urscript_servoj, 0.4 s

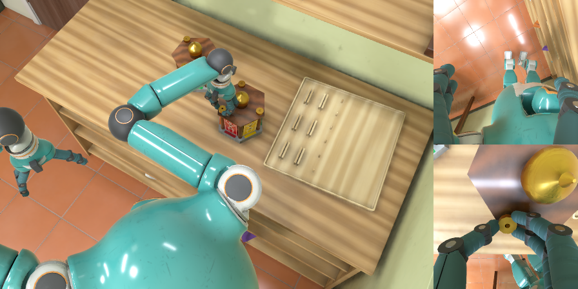R joints 125 -11 109 122 84 89 -119, 395 -358 149, 0 0 -100, -82 -57 0, 13, tips 0 -16 145, 12 15 147, -12 14 147. L joints 131 71 -58 121 -47 106 -1, 300 146 376, 0 0 -100, 0 -100 0, 126, tips 0 75 145, 12 -74 147, -12 -74 147. Torso joints 436. Base. Camera -225 -51 1257, 41 -19 -89, -47 -88 -3
servoj([2.1817, -0.1872, 1.9014, 2.1239, 1.4692, 1.5618, -2.0841]) # right
rq_move(228) # right
set_thumb([0.000, -0.016, 0.145]) # right
set_index([0.012, 0.015, 0.147]) # right
set_middle([-0.012, 0.014, 0.147]) # right
servoj([2.2788, 1.2478, -1.0103, 2.1054, -0.8175, 1.8519, -0.0180]) # left
rq_move(0) # left
set_thumb([0.000, 0.075, 0.145]) # left
set_index([0.012, -0.074, 0.147]) # left
set_middle([-0.012, -0.074, 0.147]) # left
set_torso([0.436])
set_base([0.000, 0.000, 0.0000])

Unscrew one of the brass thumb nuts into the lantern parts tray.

servoj([2.1870, -0.1857, 1.8936, 2.1225, 1.4614, 1.5640, -2.0830]) # right
rq_move(255) # right
set_thumb([0.000, -0.002, 0.139]) # right
set_index([0.012, 0.004, 0.142]) # right
set_middle([-0.012, 0.005, 0.143]) # right
servoj([2.2790, 1.2470, -1.0107, 2.1051, -0.8177, 1.8519, -0.0177]) # left
